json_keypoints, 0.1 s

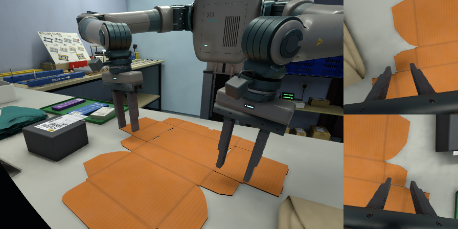R 639 -168 52, 1 10 -100, -23 -97 -10, 50. L 719 163 53, -3 -9 -100, -23 -97 9, 50. Base. Camera 1093 171 311, -86 -36 -37, -40 92 2
{"right": {"points": [638.0, -179.3, 171.6, 647.4, -133.8, 55.5, 631.3, -201.8, 48.8]}, "left": {"points": [723.0, 173.3, 172.3, 711.0, 128.7, 56.1, 727.2, 196.7, 49.5]}, "base": [0.0, 0.0, 0.000]}

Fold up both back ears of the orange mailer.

{"right": {"points": [640.2, -178.6, 163.3, 651.2, -132.7, 47.5, 635.1, -200.6, 40.3]}, "left": {"points": [723.8, 170.5, 163.9, 712.8, 125.8, 47.6, 729.4, 193.7, 41.1]}, "base": [0.0, -0.2, 0.000]}
